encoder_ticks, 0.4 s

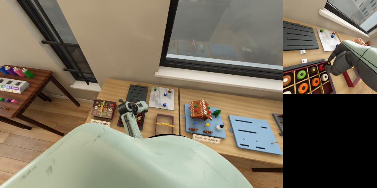R joints -65 -2 109 -37 -95 69, 357 323 90, 1 0 -100, 98 -19 1, 8, tips 19 37 148, 21 77 150, 8 53 80, -13 50 72. Torso joints 747. Base. Head 44 56. Camera 81 49 915, 40 39 -83, 69 -72 0
1304,2022,3292,1632,966,2835,8,19,37,148,21,77,150,8,53,80,-13,50,72,747,0,0,2048,2548,2686

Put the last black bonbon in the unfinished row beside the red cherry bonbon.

1124,2011,3297,1611,866,2974,0,20,43,147,21,72,149,8,53,80,-13,50,72,747,0,0,2048,2546,2686
